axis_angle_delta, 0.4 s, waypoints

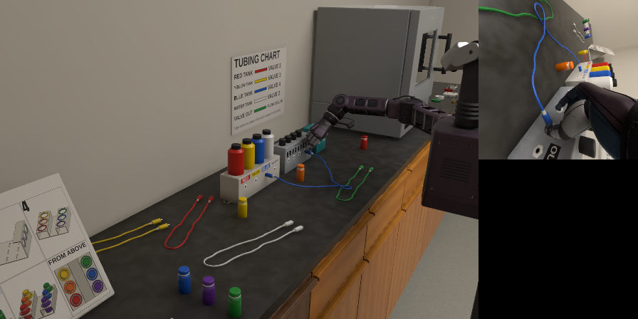R 615 -311 73, 52 -4 -86, -7 99 -9, 19, tips 13 17 105, 12 61 105, 5 37 62, -8 34 56, -18 33 50. Base. Camera -92 1265 653, 52 -78 -35, -83 -56 1

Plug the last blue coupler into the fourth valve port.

position: -0.6 0.0 1.2; gripper: 1.9; thumb: 0.0 0.0 0.0; index: 0.0 0.1 0.0; middle: 0.0 -0.1 0.1; ring: 0.0 0.0 0.0; little: 0.0 0.0 0.0
base: 0.0 0.0 0.0
